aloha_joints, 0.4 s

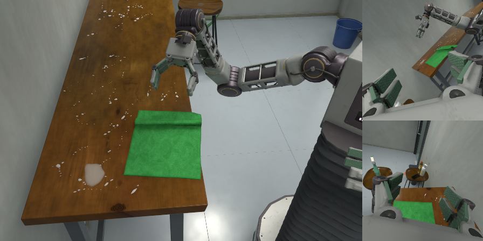R joints 12 55 42 113 -95 90 -16, 510 -521 303, 80 36 -48, 42 -91 1, 95. L joints 19 25 -19 140 -104 58 -38, 416 -31 243, 25 -97 -7, -91 -21 -36, 112. Torso joints 389. Camera 1063 -24 854, -57 -47 -68, -64 77 0
[0.325, 0.433, -0.324, 2.444, -1.821, 1.011, -0.668, 1.00, 0.203, 0.953, 0.734, 1.970, -1.649, 1.575, -0.273, 0.85, 0.389]

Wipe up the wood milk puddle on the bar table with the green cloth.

[0.325, 0.433, -0.324, 2.444, -1.821, 1.011, -0.668, 1.00, 0.192, 1.096, 0.531, 1.891, -1.671, 1.632, -0.299, 0.78, 0.388]
